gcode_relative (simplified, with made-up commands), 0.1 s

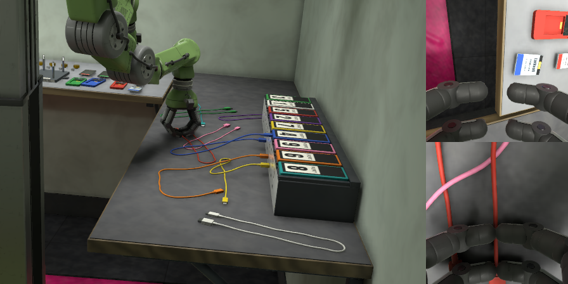R 325 238 -1, 1 0 -100, -96 -27 -1, 0, tips 18 -8 131, 18 7 131, -18 7 131, -18 -9 130. L 158 661 127, 7 40 -91, 15 90 40, 15, tips 18 15 130, 18 -16 131, -18 -16 130, -18 16 130. Base. Camera 190 -1385 523, 14 94 -31, 99 -12 8

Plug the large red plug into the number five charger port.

T1 G91 G1 X-0.2 Y-0.2 Z1.1
T1 M100 (index) 0.0 -1.0 -0.5
T1 M100 (middle) 0.0 -1.0 -0.5
T1 M100 (ring) 0.0 1.0 -0.5
T2 G91 G1 X0.0 Y0.0 Z0.0 A0.0 B0.0 C0.0 S15.0
